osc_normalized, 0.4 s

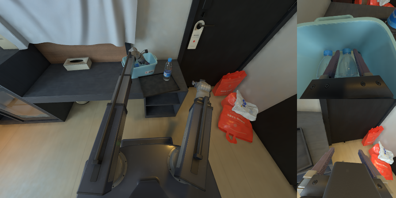R 592 -448 107, 74 -38 -56, -39 -91 10, 80. L 904 -63 60, 20 -62 -76, -95 -31 0, 44. Camera 33 -4 692, 58 -3 -81, -5 -100 0

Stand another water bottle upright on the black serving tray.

[0.000, 0.000, 0.000, 0.000, 0.000, 0.000, -1.00, 0.029, -0.051, -0.181, 0.342, 0.115, 0.010, 0.07]
